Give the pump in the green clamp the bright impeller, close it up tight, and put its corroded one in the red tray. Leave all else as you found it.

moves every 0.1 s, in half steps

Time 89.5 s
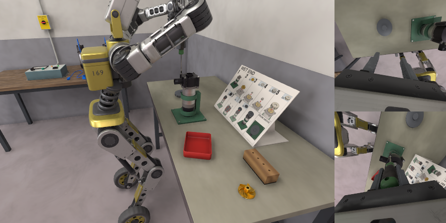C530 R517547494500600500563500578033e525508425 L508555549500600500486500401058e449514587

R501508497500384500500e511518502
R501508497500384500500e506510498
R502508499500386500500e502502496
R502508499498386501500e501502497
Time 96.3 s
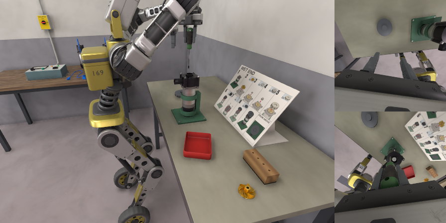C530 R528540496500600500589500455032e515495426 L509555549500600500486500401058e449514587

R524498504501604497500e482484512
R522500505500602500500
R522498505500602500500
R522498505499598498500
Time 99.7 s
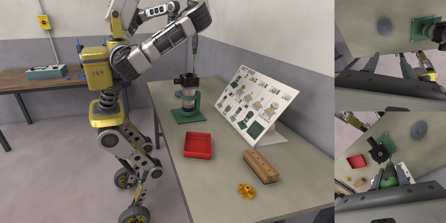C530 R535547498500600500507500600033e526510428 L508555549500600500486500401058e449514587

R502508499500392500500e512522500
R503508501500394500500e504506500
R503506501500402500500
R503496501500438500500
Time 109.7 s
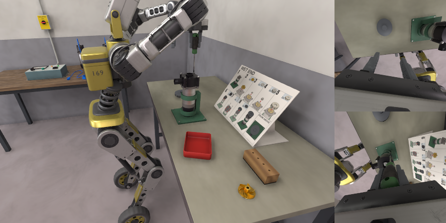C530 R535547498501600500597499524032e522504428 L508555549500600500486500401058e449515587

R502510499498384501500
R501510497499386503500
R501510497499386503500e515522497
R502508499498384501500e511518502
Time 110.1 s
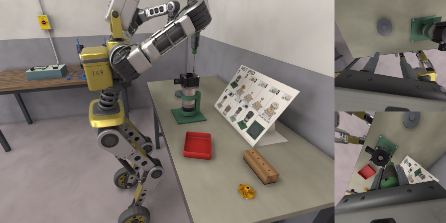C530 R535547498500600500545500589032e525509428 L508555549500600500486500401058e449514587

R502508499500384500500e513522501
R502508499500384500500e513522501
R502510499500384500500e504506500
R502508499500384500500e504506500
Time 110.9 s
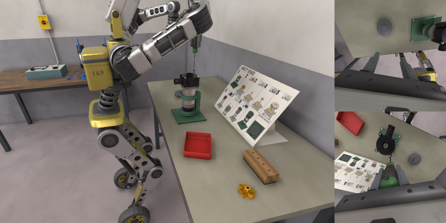C530 R535545497500600500433500574032e527511429 L509555549500600500486500401058e449514587

R497492499499590498500e482468498
R498498501500610500500e486478497
R501500502500612500500
R501498502500612500500
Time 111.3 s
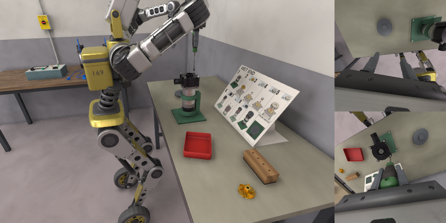C530 R535545498500600500508500600032e523506428 L509555549500600500486500401058e449514587

R498500501502614499500e483476496
R500500500502614499500
R500498500500614500500
R501498502500614500500e479474504
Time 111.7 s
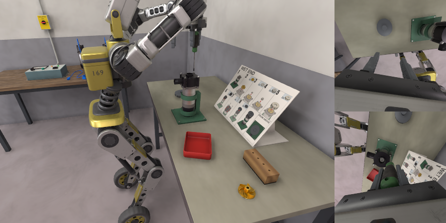C530 R535545498500600500581500559032e520501428 L509555549500600500486500401058e449514587

R501500502500612500500
R501500502500612500500
R503500501499614498500
R502498499499614498500
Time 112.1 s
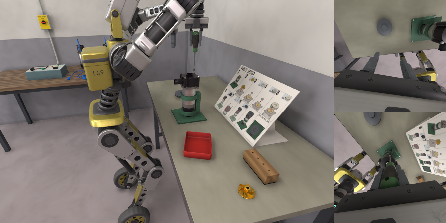C530 R535545498500600500597500477032e515496429 L509555549500600500486500401058e449514587

R500498500500614500500
R500500500500614500500
R502500499500614500500e470478510
R502498499499612498500
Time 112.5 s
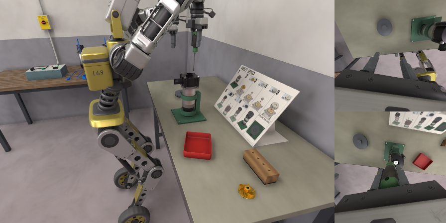C530 R536545498500600500545500411032e510492430 L509555549500600500486500401058e449514587

R500498500499612498500
R499500498500614500500e488490503
R501500497500614500500e499496498
R501500497500614500500e502500499
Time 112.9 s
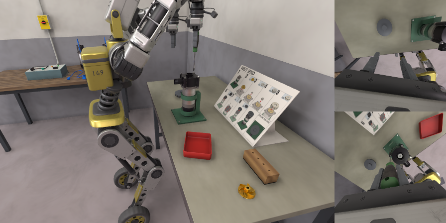C530 R536545497500600500462500408032e507489431 L509555549500600500486500401058e449514587

R499500498500606500500e503502498
R500498500500566500500
hold
R500500500500504500500
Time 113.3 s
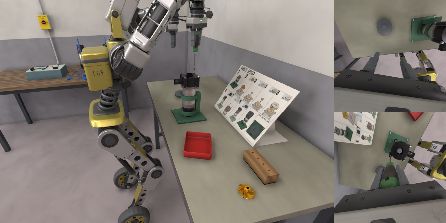C530 R536545497500600500429500430032e507489431 L509555549500600500486500401058e449514587

hold
hold
R500512500
R500524500500492500500
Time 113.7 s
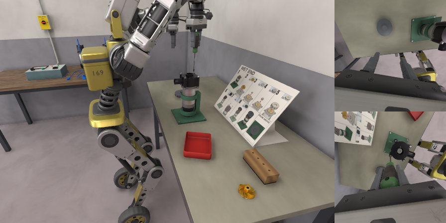C530 R536547497500600500429500430033e507489431 L508555549500600500486500401058e449514587

R500520500500452500500
R500510500500408500500
R501510502498390501500
R501510502498386501500
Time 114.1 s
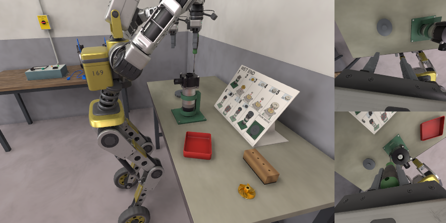C530 R535547498500600500487500401032e512493430 L508555549500600500486500401058e449514587

R500510500501384502500
R502510499501384502500
R501510502498386501500e524524496
R501510502498386501500e521522499
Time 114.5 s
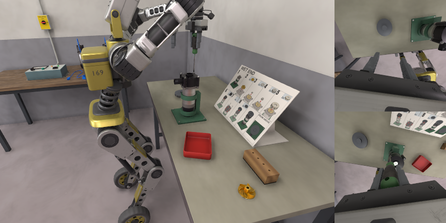C530 R535547498500600500567500426032e517498428 L508555549500600500486500401058e449514587

R500510500498384501500e521524499
R500510500501384502500e521528496
R500510500501384502500e521528499
R500510500498384501500e521528499
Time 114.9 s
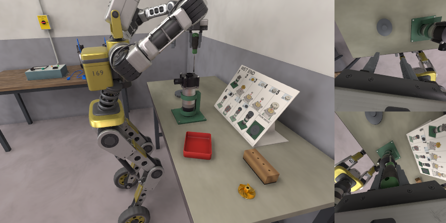C530 R535547498500600500600500503032e521503428 L508555549500600500486500401058e449515587

R500510500498386501500e519526500
R502510499499386503500e518524498
R502510499501384502500
R501510497500384500500
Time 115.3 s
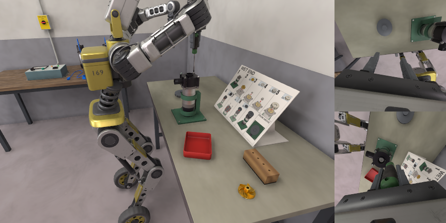C530 R535547498500600500563500578032e525508428 L508555548500600500486500401058e449514587

R500510500500386500500
R502510499498386501500
R502510499498384501500e504508500
R502510499498384501500e501502497
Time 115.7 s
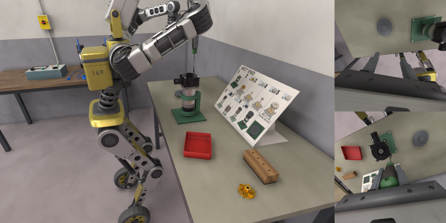C530 R535547497500600500482500598032e527511428 L508555549500600500486500401058e449514587

R502510499500384500500e502504499
R502508499498392501500e499500498
R503496501498432501500e497496502
R500486500498484501500
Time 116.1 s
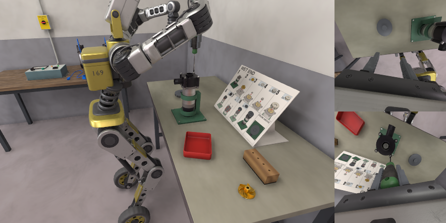C530 R535546497500600500428500570032e527511428 L509555549500600500486500401058e449514587

R500484500500544500500
R498492501502590499500
R498500501500608500500e486478497
R500500500500612500500
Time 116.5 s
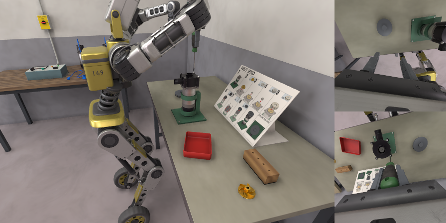C530 R535545497500600500486500599032e524508428 L509555549500600500486500401058e449514587

R501498502500614500500
R499498503500614500500
R501500502500614500500e481474500
R500500500500614500500
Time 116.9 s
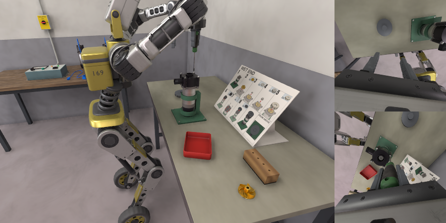C530 R535545498500600500567500575032e521503428 L509555549500600500486500401058e449514587

R500498500499614498500
R501498502499612498500
R501500502500612500500e478474502
R502500499502614499500
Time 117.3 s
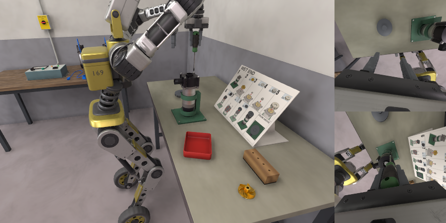C530 R535545498500600500600500498032e517498429 L509555549500600500486500401058e449514587

R502498499502614499500
R500500500500614500500
R500500500498614501500
R500498500499614498500
